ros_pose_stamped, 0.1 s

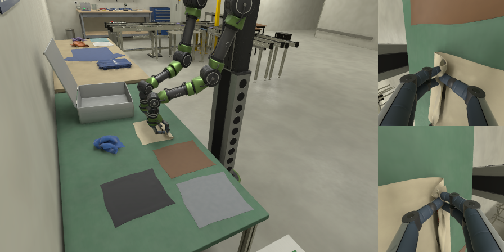R 413 -99 40, -56 0 -83, -83 4 56, 0, tips 0 -4 146, 12 7 147, -12 7 148. L 429 100 40, -56 1 -83, 83 -3 -56, 0, tips 0 6 141, 12 -6 145, -12 -7 144. Base. Camera 907 1238 817, -42 -75 -51, -88 47 4
right_pose: {position: {x: 0.4129, y: -0.0992, z: 0.0396}, orientation: {x: 0.662, y: -0.690, z: -0.203, w: 0.211}}
right_gripper: {position: 0.0000}
right_thumb: {thumb_x: 0.0000, thumb_y: -0.0042, thumb_z: 0.1458}
right_index: {index_x: 0.0115, index_y: 0.0070, index_z: 0.1472}
right_middle: {middle_x: -0.0115, middle_y: 0.0069, middle_z: 0.1478}
left_pose: {position: {x: 0.4293, y: 0.0999, z: 0.0398}, orientation: {x: -0.688, y: -0.664, z: 0.208, w: 0.207}}
left_gripper: {position: 0.0000}
left_thumb: {thumb_x: 0.0000, thumb_y: 0.0056, thumb_z: 0.1414}
left_index: {index_x: 0.0115, index_y: -0.0062, index_z: 0.1448}
left_middle: {middle_x: -0.0115, middle_y: -0.0067, middle_z: 0.1443}
base: {forward: 0.0000, left: 0.0000, turn_left: 0.000}

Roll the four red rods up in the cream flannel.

right_pose: {position: {x: 0.4144, y: -0.0992, z: 0.0390}, orientation: {x: 0.662, y: -0.690, z: -0.203, w: 0.211}}
right_thumb: {thumb_x: 0.0000, thumb_y: 0.0068, thumb_z: 0.1383}
right_index: {index_x: 0.0115, index_y: -0.0015, index_z: 0.1417}
right_middle: {middle_x: -0.0115, middle_y: -0.0031, middle_z: 0.1413}
left_pose: {position: {x: 0.4313, y: 0.1000, z: 0.0391}, orientation: {x: -0.688, y: -0.664, z: 0.208, w: 0.207}}
left_thumb: {thumb_x: 0.0000, thumb_y: 0.0016, thumb_z: 0.1389}
left_index: {index_x: 0.0115, index_y: -0.0027, index_z: 0.1418}
left_middle: {middle_x: -0.0115, middle_y: -0.0037, middle_z: 0.1423}
